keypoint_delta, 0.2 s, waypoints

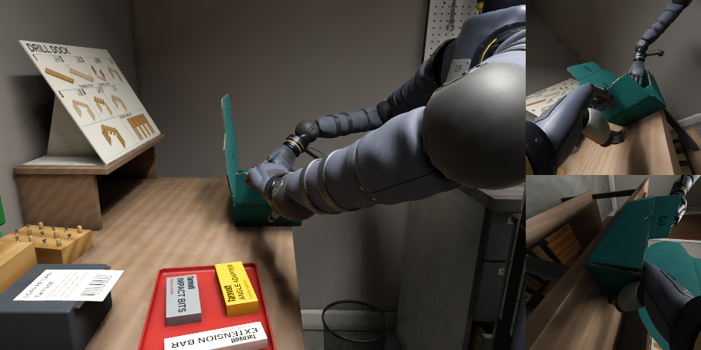R -4 335 1066, -72 69 10, -8 6 -100, 6, tips 12 36 124, 21 56 124, 4 58 124, -13 57 121, -28 59 109. L 13 264 744, -20 76 62, 12 65 -75, 57, tips 15 -11 124, 21 -82 126, 4 -82 126, -13 -83 122, -28 -85 109. Base. Camera 339, 0 27 96, 100 0 0

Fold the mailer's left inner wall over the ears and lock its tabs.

R502514501495496494496495505t504513496i500495498m500498500r500498499l500500500 L493492527500502498508496505t500501500i500500500m500500500r500500500l500500500
